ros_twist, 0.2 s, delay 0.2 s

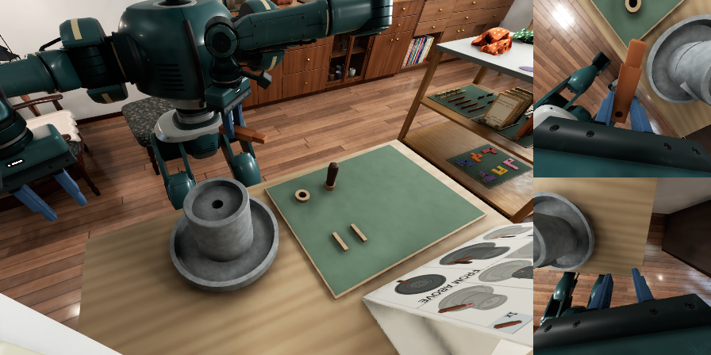R 398 -301 227, 1 3 -100, 27 -96 -3, 34. L 261 38 186, 0 2 -100, 59 -80 -1, 27. Base. Camera 772 -113 535, -65 30 -70, 43 90 -2

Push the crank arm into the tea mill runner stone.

right_twist: {linear: {x: 0.000, y: 0.000, z: 0.000}, angular: {x: 0.00, y: 0.00, z: 0.00}}
right_gripper: {position: 0.034}
left_twist: {linear: {x: -0.020, y: -0.061, z: 0.011}, angular: {x: -0.01, y: 0.02, z: -0.71}}
left_gripper: {position: 0.000}
cmd_vel: {linear: {x: 0.000, y: 0.000}, angular: {z: 0.00}}
